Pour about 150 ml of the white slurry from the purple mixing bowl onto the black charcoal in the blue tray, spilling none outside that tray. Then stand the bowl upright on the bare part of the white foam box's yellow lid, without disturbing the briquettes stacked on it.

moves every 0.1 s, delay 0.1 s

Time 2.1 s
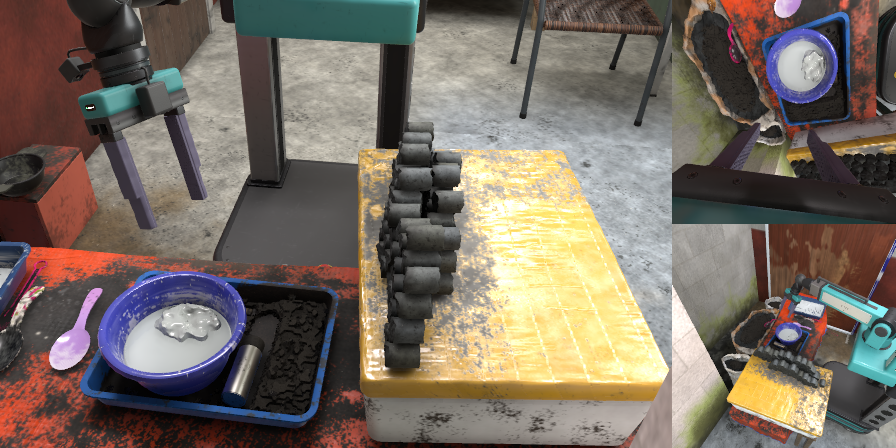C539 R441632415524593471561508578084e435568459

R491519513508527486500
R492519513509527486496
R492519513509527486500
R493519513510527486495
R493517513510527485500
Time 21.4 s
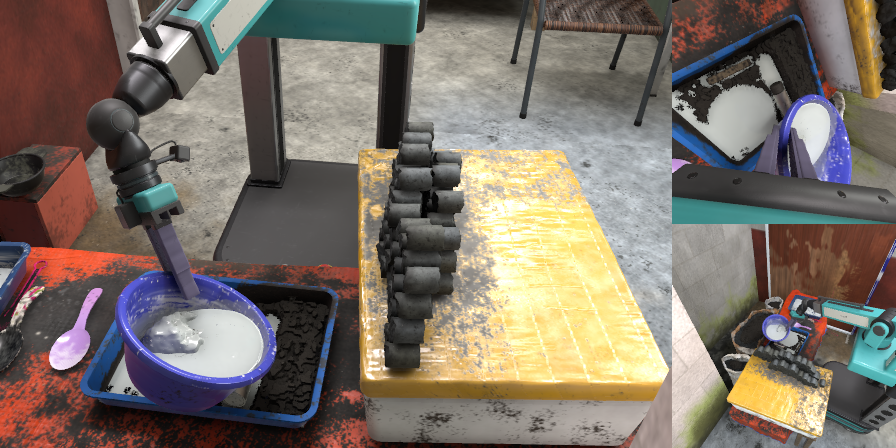C539 R439676421533586461559449437016e427608469

hold
hold
hold
hold
hold
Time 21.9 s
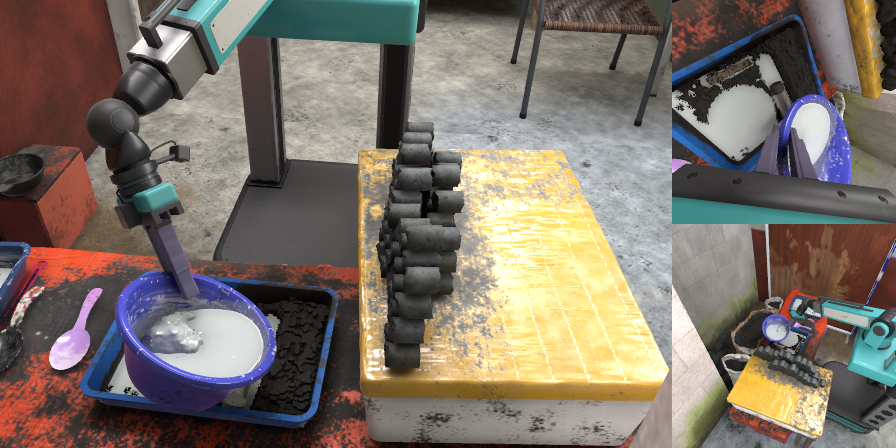C539 R439676421533586461559449437016e427608469

hold
hold
hold
hold
hold
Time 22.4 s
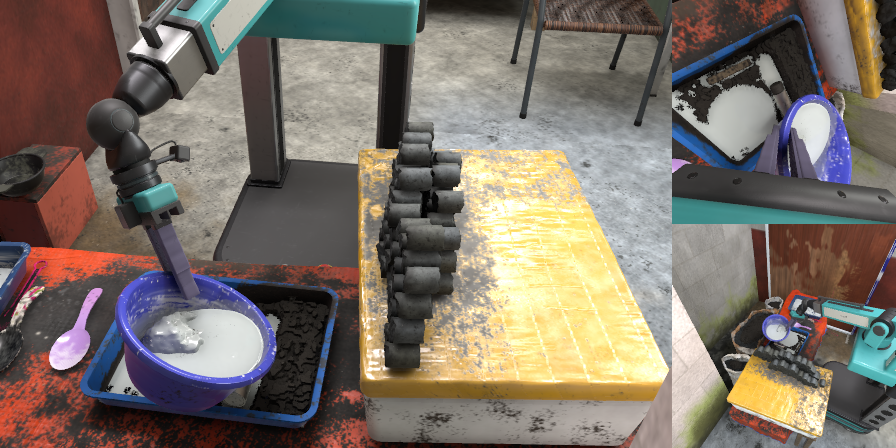C539 R439676421533586461559449437016e427608469

hold
hold
hold
hold
hold
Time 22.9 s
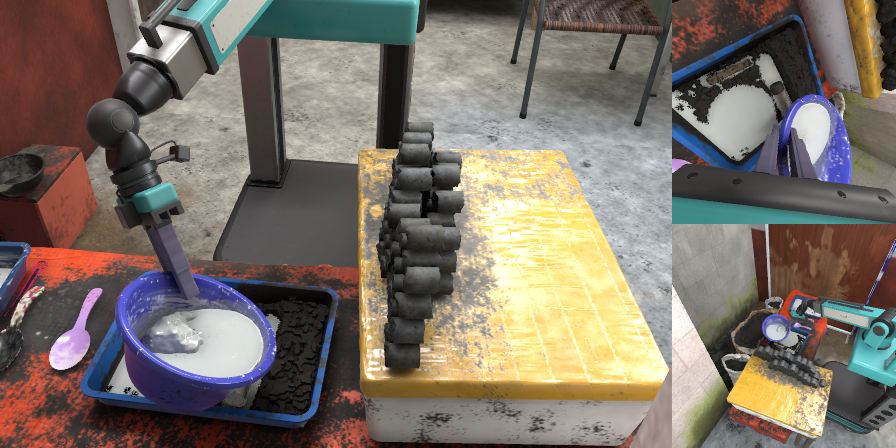C539 R439676421533586461559449437016e427608469

hold
hold
hold
hold
hold
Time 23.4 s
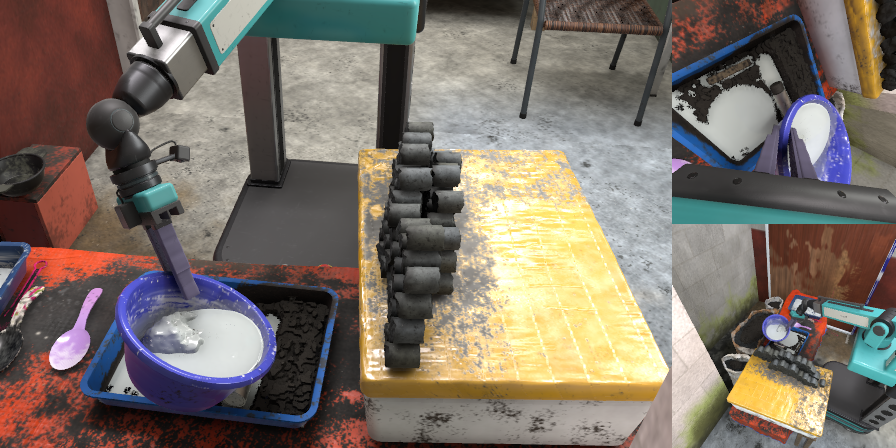C539 R439676421533586461559449437016e427608469

hold
hold
hold
hold
hold
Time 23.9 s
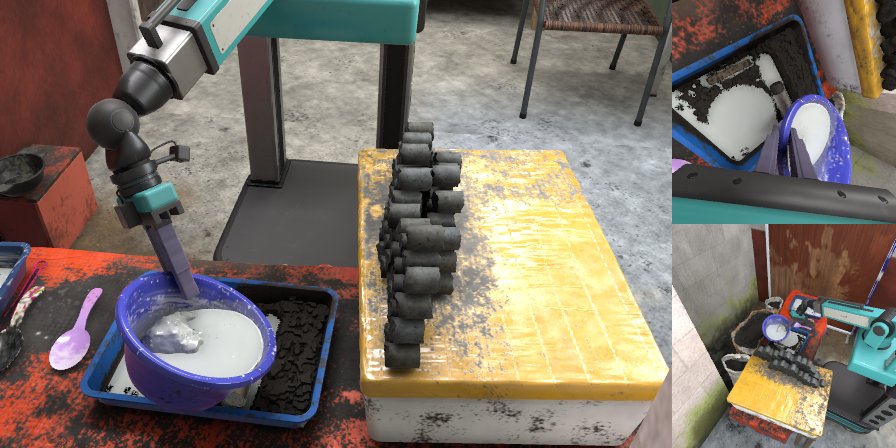C539 R439676421533586461559449437016e427608469

hold
hold
hold
hold
hold
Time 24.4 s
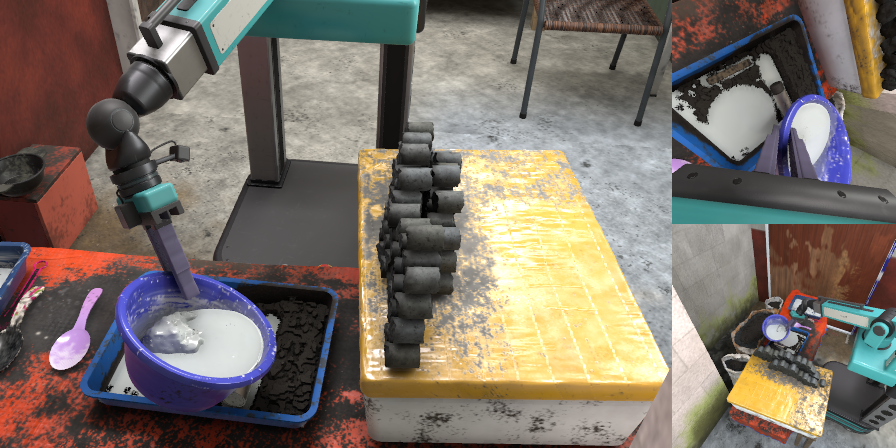C539 R439676421533586461559449437016e427608469

hold
hold
hold
hold
hold
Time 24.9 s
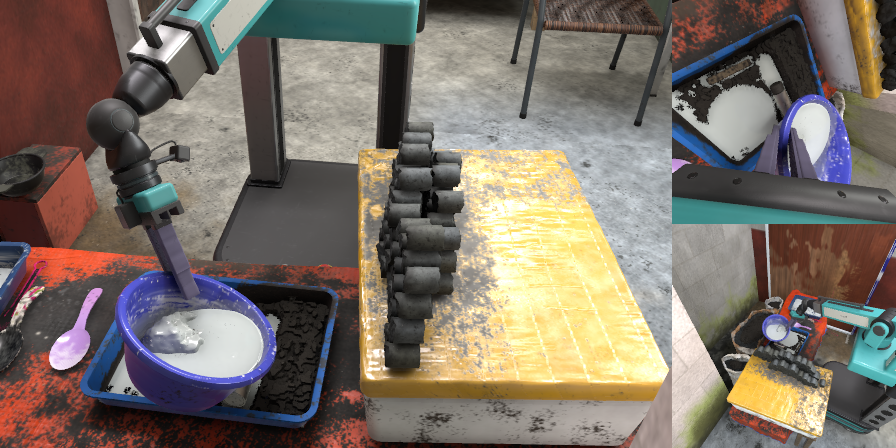C539 R439676421533586461559449437016e427608469

hold
hold
hold
hold
hold
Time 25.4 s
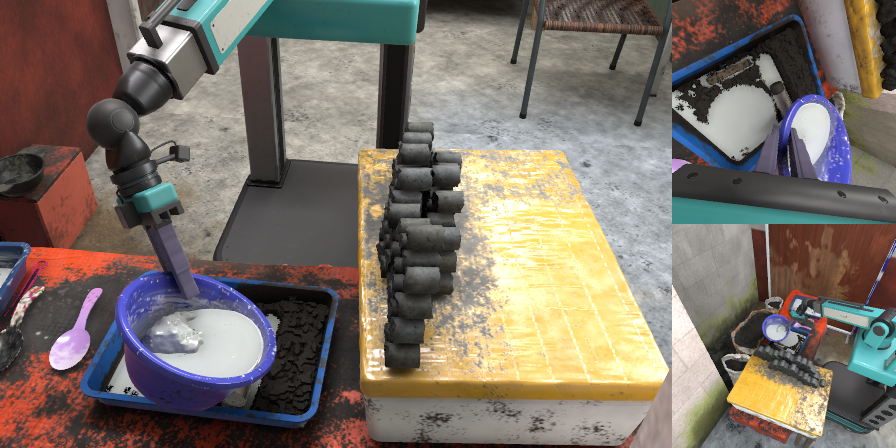C539 R439676421533586461559449437016e427608469

hold
hold
hold
hold
hold
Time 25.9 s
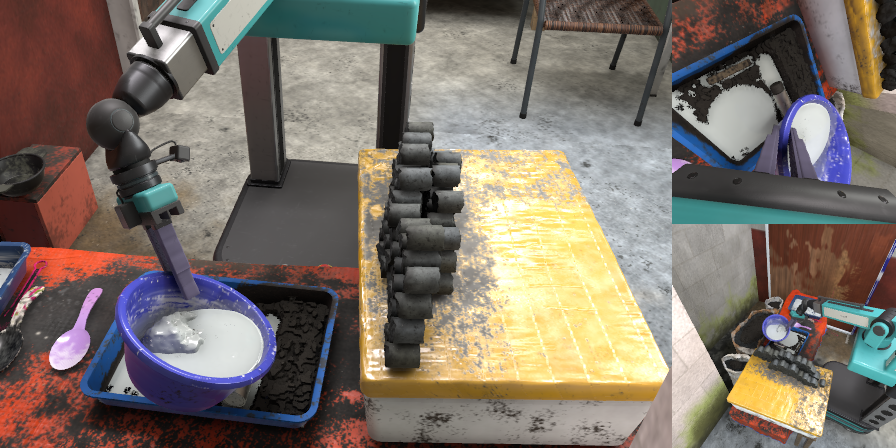C539 R439676421533586461559449437016e427608469

hold
hold
hold
hold
hold
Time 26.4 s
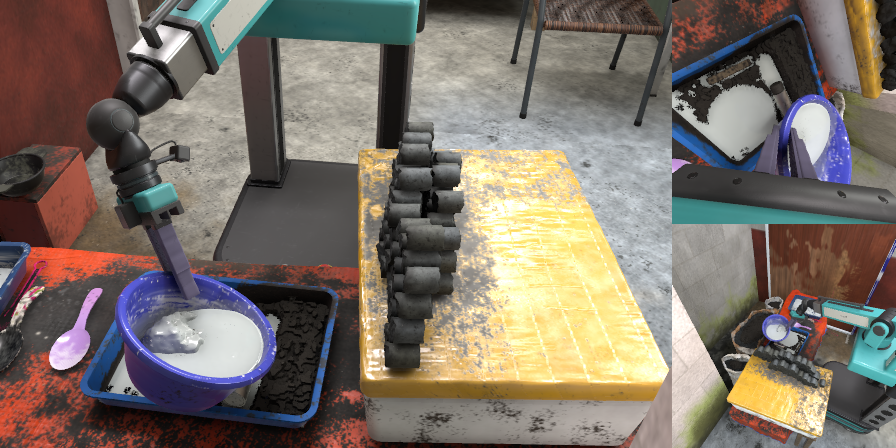C539 R439676421533586461559449437016e427608469

hold
hold
R500496500497500498500
hold
R500494499498501496500
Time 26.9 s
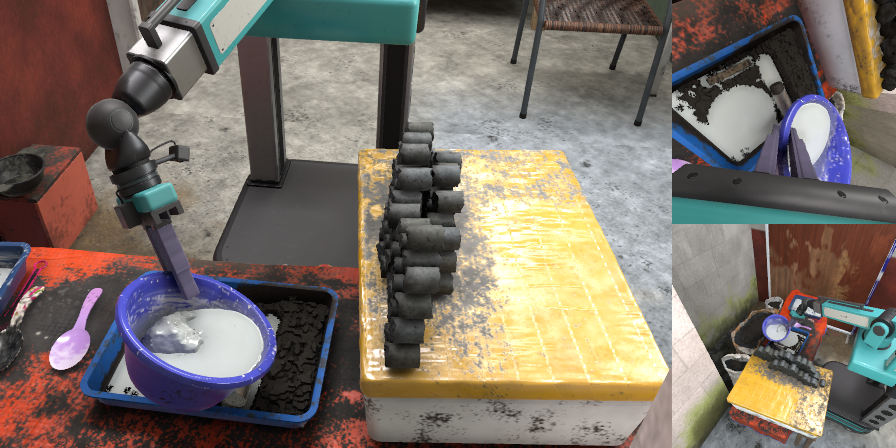C539 R439676421534586461558449437016e427608469

R501493499499501494500
R500492500499500491500
R501490500500500489500
R503486499501501488500
R506481499502501487500
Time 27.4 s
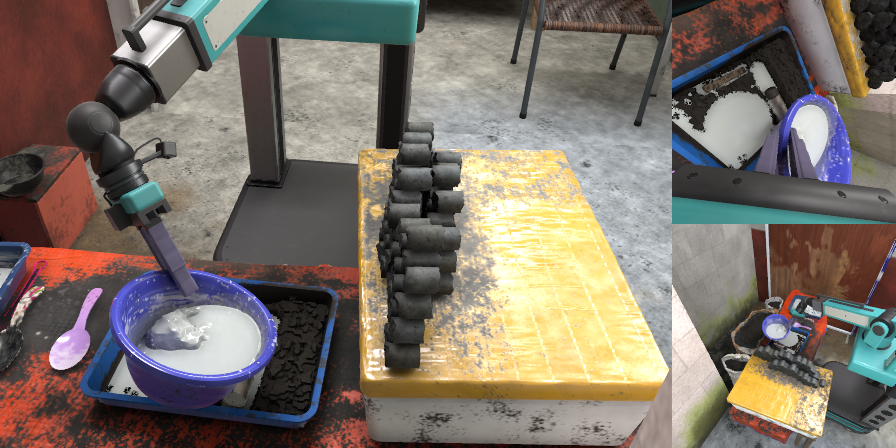C539 R439673421545582466550445433016e420607465

R512474498502501486500
R517468497502501486500
R523460496501501487500
R527455496501501487500
R529451496500501489500
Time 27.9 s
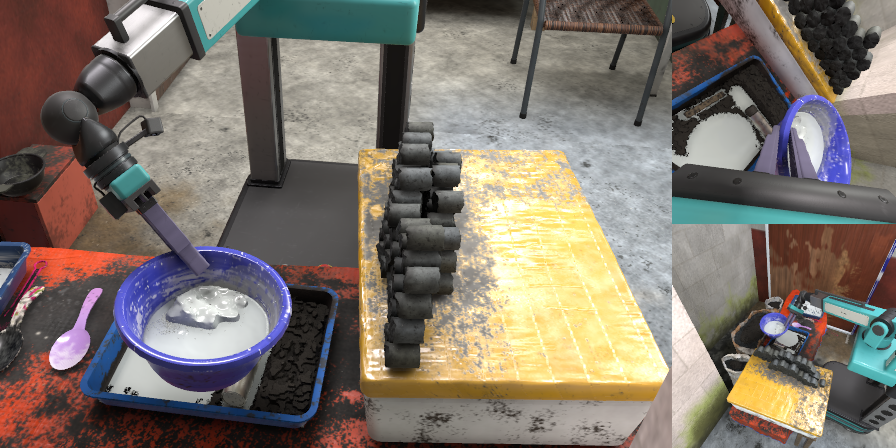C539 R450654419563573473535442427016e418599460

R529450496499502491500
R528449495498502494500
R528448495498502495500
R527449494
R526449494496501497500
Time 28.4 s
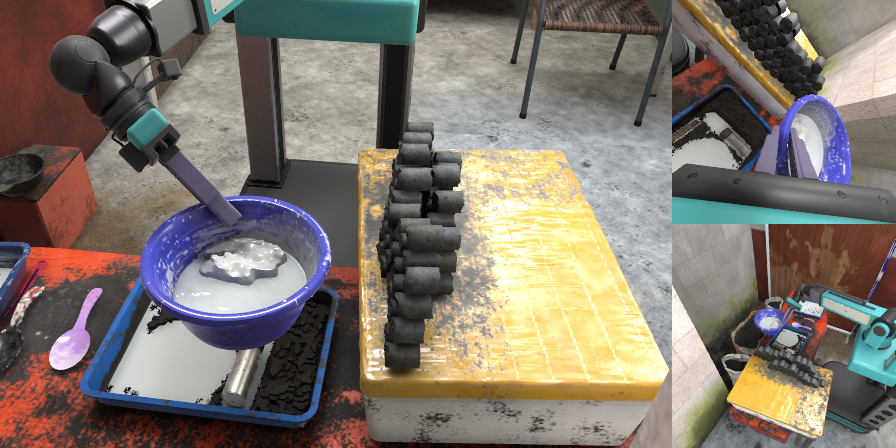C539 R464631417566570472529442424016e429580459

R528452494496501498500
R531455494496502498500
R536461494
R540467493
R545476493497500498500
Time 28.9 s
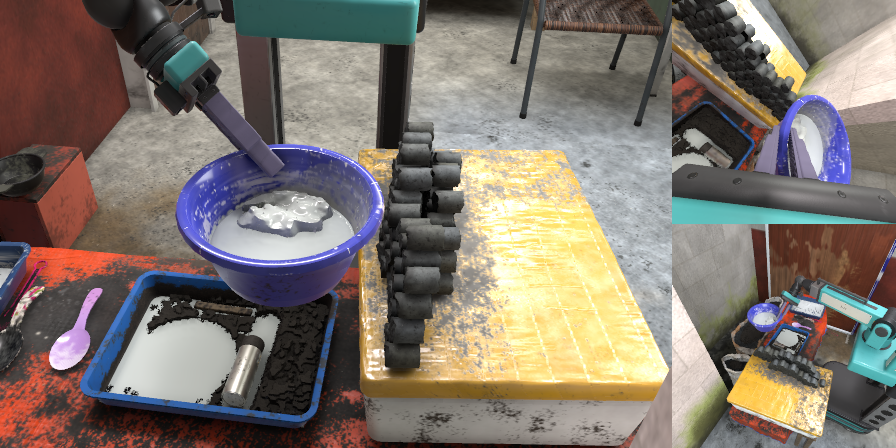C539 R483610413566569470527442423016e444564458

R549483492
R552487493
R553489492
R553491493496501498500
R553492494
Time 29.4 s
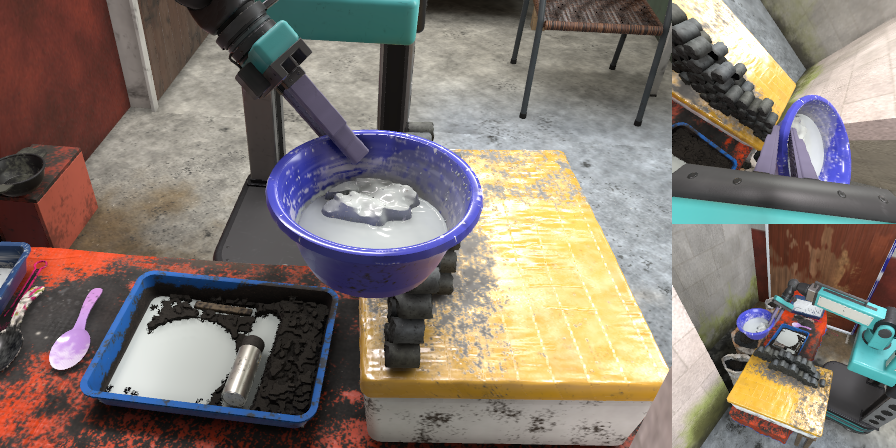C539 R508606409565569470526442423016e466559455

R553494495496502498500
R553496496497503498500
R553498498497505498500
R553499499496506498500
R553500500496507498500
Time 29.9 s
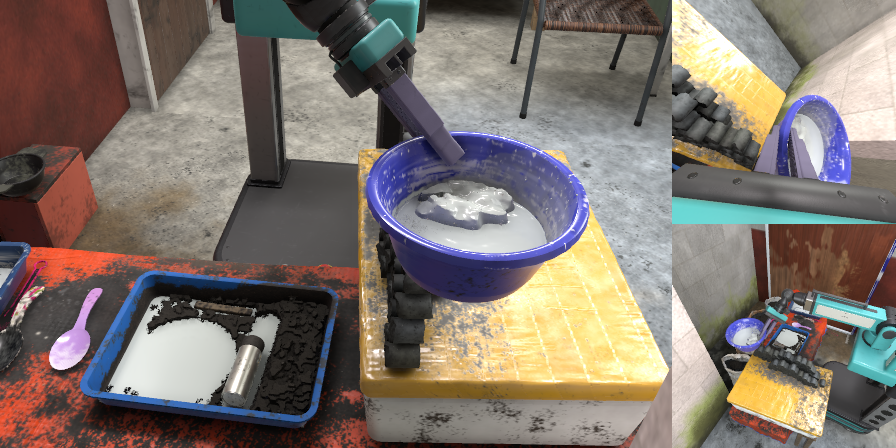C539 R537606408563569465520442421016e491559457

R552501500497507498500
R552502501497508498500
R551504501496509498500
R549507503496509498500
R546510504496510499500
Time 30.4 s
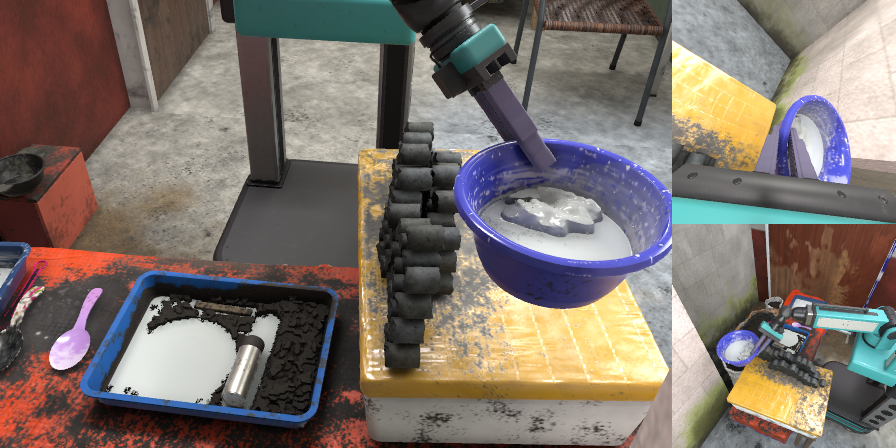C539 R564609408557569455507442419016e516563464

R542515505497512499500
R539518507497513499500
R535521510497513498500
R532523511496513499500
R529526515496512499500
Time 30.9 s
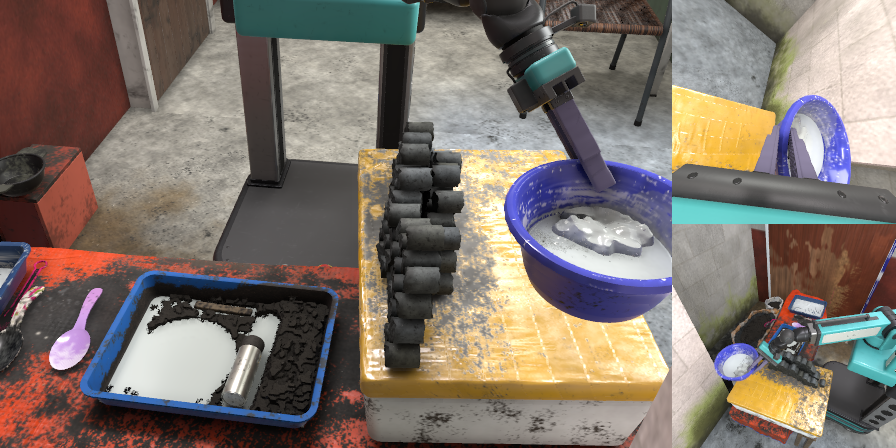C539 R586623413542568440484441421016e540572474

R526527518497511499500
R521530523498510499500
R517532526497508500500
R512533527497505500500
R507532526497503501500
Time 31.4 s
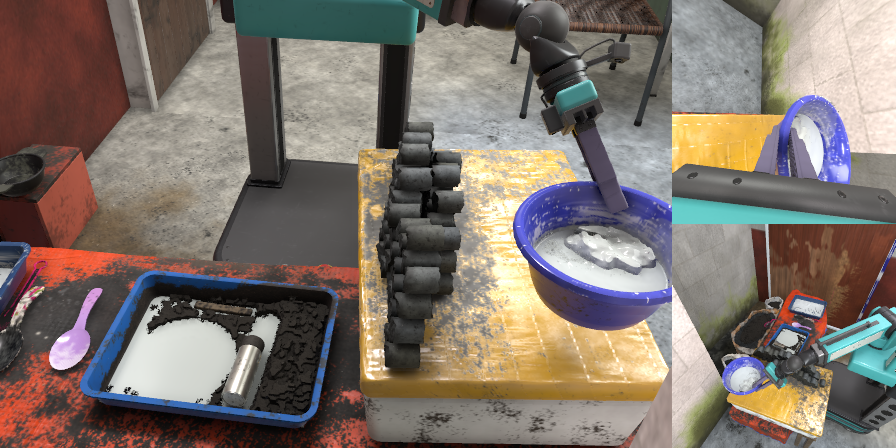C539 R595639424534568435471441424016e554587488

R503529521498502501500
R501524516
R499518510
R499512505
R499506502497501502500
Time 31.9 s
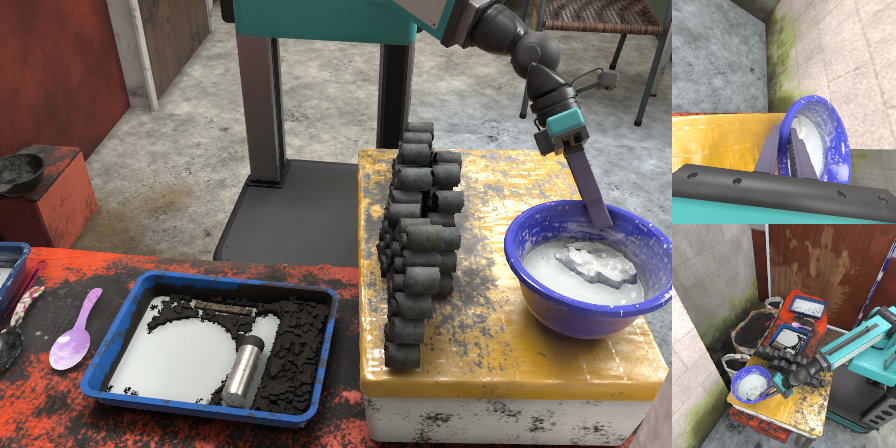C539 R596653431533568435469442424016e556598494

R499502501
hold
hold
hold
R499496499496500502500
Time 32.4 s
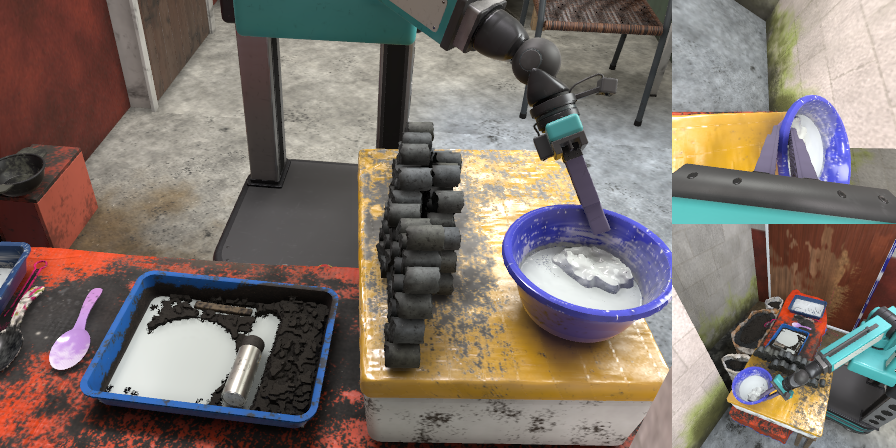C539 R596654431532568434469442424016e556599494

R499496499496500503500
R499497500
R499500500
R499502500
R498502500497500502500
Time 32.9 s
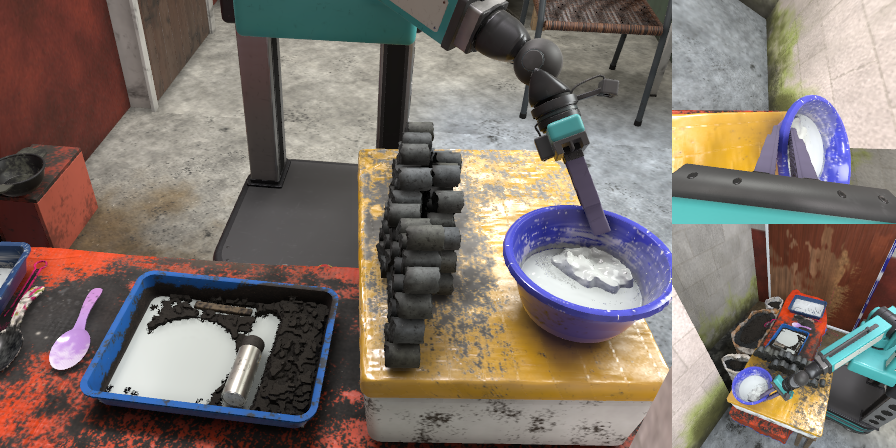C539 R597655431531568434470441425016e557600494

R498502500
R499502500
R499497501497500501500
R499497500
hold
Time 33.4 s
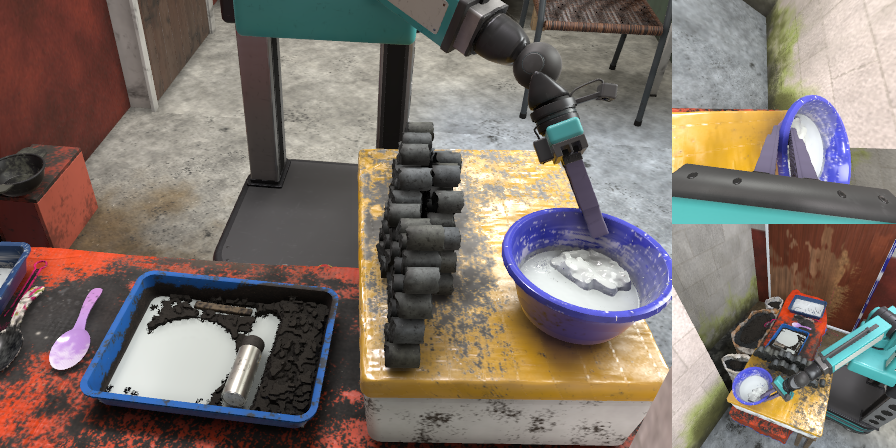C539 R596656432531568434471441425016e557600495

hold
hold
hold
hold
R500500498501500500540
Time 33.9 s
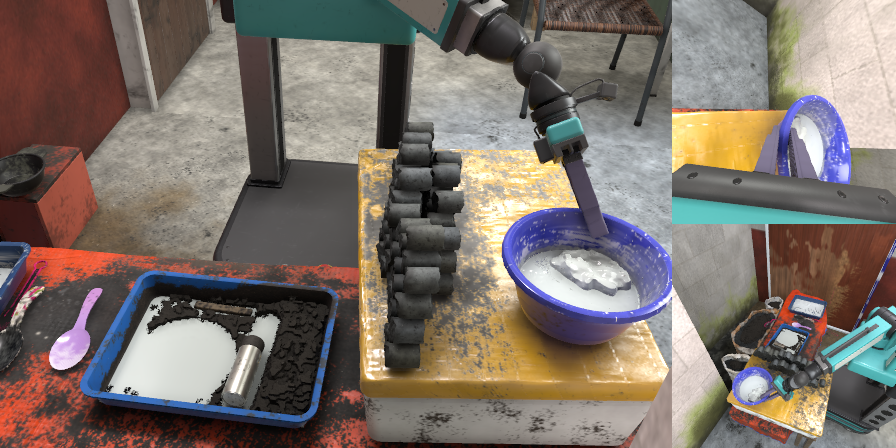C539 R596656432531569434470441425016e557600495

R499500498501500500540
R499500499500500500540
R499501499499500500540
R499501499500500500536
R500501500
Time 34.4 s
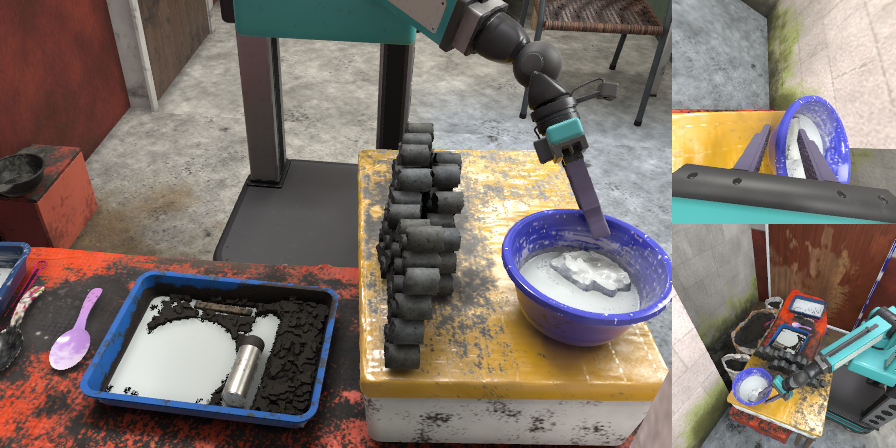C539 R596656431531569435470442424056e557600493

hold
hold
R500499500
R502495501
R505489503500501501500
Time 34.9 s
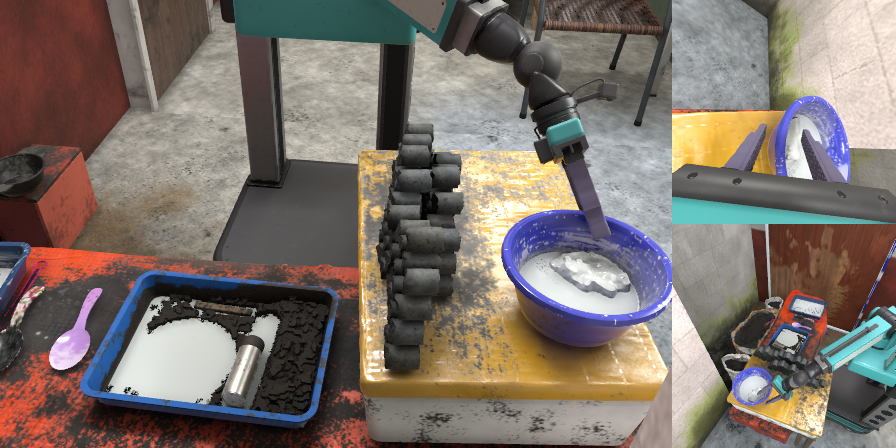C539 R597655431531569435470442424063e557599494

R509480505
R513471507500501502500
R516463508
R517459507
R515460506
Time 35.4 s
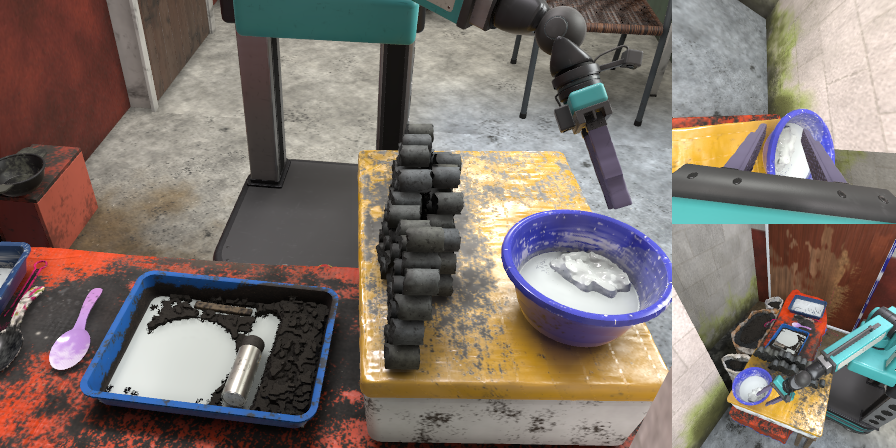C539 R603639435529570435470441425063e564586497

R512464505500500500500
R509474504
R507483503
R503492501
hold
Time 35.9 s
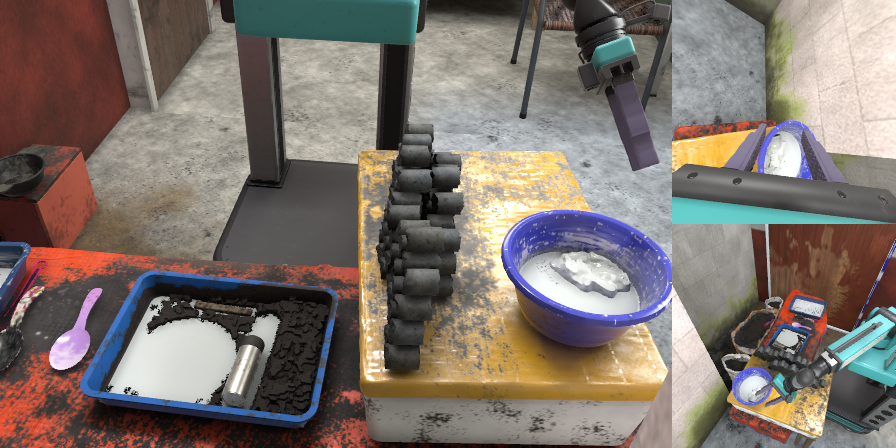C539 R608627437529570435470442424063e568576498

hold
hold
hold
hold
R500501500
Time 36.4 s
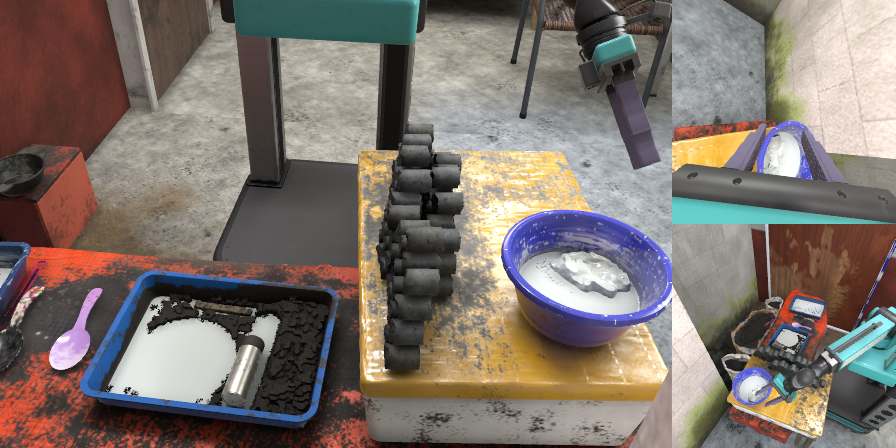C539 R608627437529570435470441425063e568576498

hold
hold
hold
hold
R499500500
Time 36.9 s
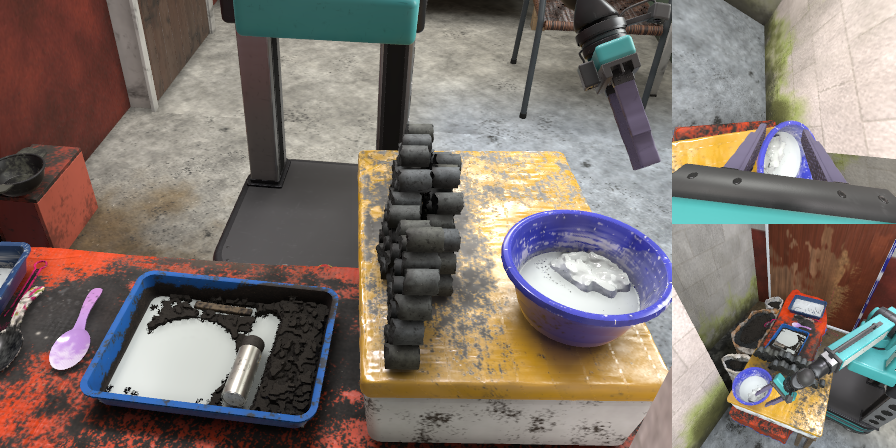C539 R608627437529570435470441425063e568577498

hold
hold
hold
hold
hold
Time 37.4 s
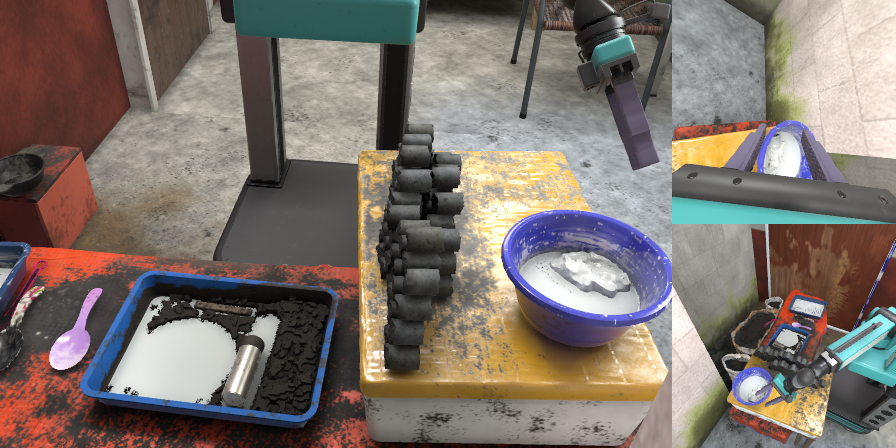C539 R607627437529570435470441425063e568577498

hold
hold
hold
hold
hold
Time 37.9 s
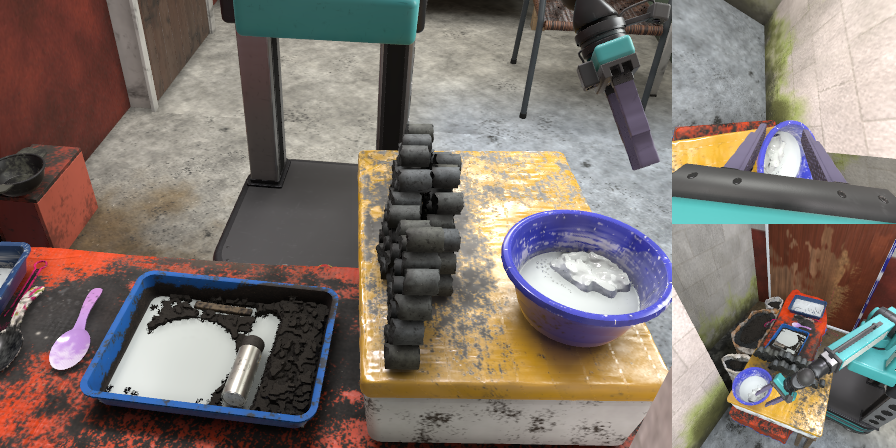C539 R607627437529570435470441425063e568577498

done
